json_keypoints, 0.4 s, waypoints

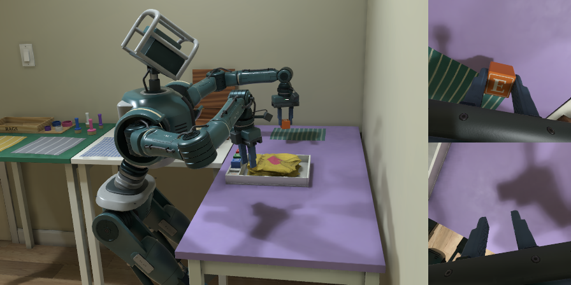R 365 -132 936, 8 9 -99, 70 -71 -1, 35. L 437 520 883, 0 1 -100, -94 -33 0, 35. Base. Camera 582 -1645 1497, -20 93 -31, 98 20 -5
{"right": {"points": [354.5, -143.7, 1055.2, 345.3, -112.7, 936.4, 383.8, -152.0, 936.0]}, "left": {"points": [437.2, 519.6, 1003.3, 410.8, 511.0, 883.3, 462.7, 529.4, 883.2]}, "base": [0.0, 0.0, 0.000]}

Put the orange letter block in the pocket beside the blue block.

{"right": {"points": [354.4, -143.7, 1055.2, 345.2, -112.7, 936.4, 383.7, -152.0, 935.9]}, "left": {"points": [384.2, 380.8, 1024.6, 375.6, 374.8, 904.7, 391.1, 387.9, 904.6]}, "base": [0.0, -0.3, 0.000]}
